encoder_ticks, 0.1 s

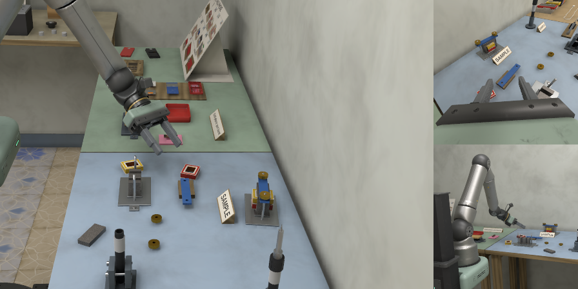R joints 8 26 14 125 74 -48 143, 570 -112 107, 55 -62 -56, -75 -66 0, 56. Torso joints 501. Base. Camera 521 -1329 746, 13 88 -46, 99 -11 6
2142,2349,2205,3470,2891,1499,3677,56,501,0,0,2048

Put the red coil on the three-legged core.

2163,2341,2208,3480,2776,1568,3692,56,501,0,0,2048
